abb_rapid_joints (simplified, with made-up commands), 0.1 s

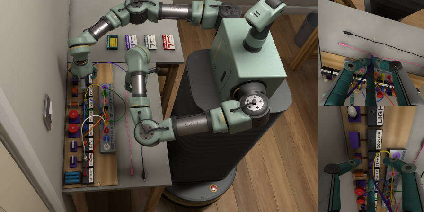R joints 87 15 -100 55 -117 97 40, 632 -136 99, -1 -3 -100, -87 49 0, 64, tips 0 -38 146, 36 20 147, -35 20 146. L joints 69 6 -69 103 -159 139 173, 411 -51 149, -3 -6 -100, -71 71 -2, 0, tips 0 12 147, 5 -5 146, -4 -3 145. Torso joints 388. Base. Camera 534 718 1297, -16 -51 -85, -99 10 12
T_ROB_R: MoveAbsJ [86.9,15.0,-99.9,55.1,-116.7,96.8,40.3], v10, fine, tool0;
T_ROB_R: g_MoveTo 63.7;
T_ROB_R: Set_thumb [0.0,-37.6,146.5];
T_ROB_R: Set_index [35.6,20.4,146.7];
T_ROB_R: Set_middle [-35.5,20.2,146.3];
T_ROB_L: MoveAbsJ [69.1,5.8,-69.2,103.5,-158.5,138.6,173.1], v10, fine, tool0;
T_ROB_L: g_MoveTo 0.4;
T_ROB_L: Set_thumb [0.0,11.8,146.8];
T_ROB_L: Set_index [5.4,-5.0,145.9];
T_ROB_L: Set_middle [-4.2,-3.4,145.1];
Set_torso [388.1];
Set_base [0.0,0.0,0.0];

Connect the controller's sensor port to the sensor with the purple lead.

T_ROB_R: MoveAbsJ [87.5,15.1,-100.0,55.0,-116.5,97.4,39.7], v40, fine, tool0;
T_ROB_R: g_MoveTo 64.1;
T_ROB_R: Set_thumb [0.0,-37.1,146.5];
T_ROB_R: Set_index [35.4,20.6,146.7];
T_ROB_R: Set_middle [-34.9,19.9,146.3];
T_ROB_L: g_MoveTo 0.0;
T_ROB_L: Set_thumb [0.0,-2.6,139.2];
T_ROB_L: Set_index [-10.0,5.6,134.7];
T_ROB_L: Set_middle [9.2,5.5,135.4];
Set_base [0.1,0.1,0.0];
